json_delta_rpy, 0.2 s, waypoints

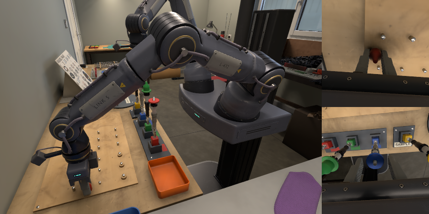R 375 -104 993, 0 0 -100, 0 -100 0, 52. L 624 198 781, 0 0 -100, -1 -100 0, 24. Base. Camera 531 612 1230, -29 -84 -45, -94 33 0

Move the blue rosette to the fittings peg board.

{"right": {"position": {"x": 0.0, "y": 0.0, "z": 0.1}, "rotation": {"roll": 0.0, "pitch": -0.2, "yaw": 0.1}, "grip": 0.31}, "left": {"position": {"x": -0.1, "y": -0.3, "z": 0.5}, "rotation": {"roll": 0.0, "pitch": -0.1, "yaw": 0.5}, "grip": 0.32}, "base": {"forward": 0.8, "left": -0.1, "turn_left": 0.0}}
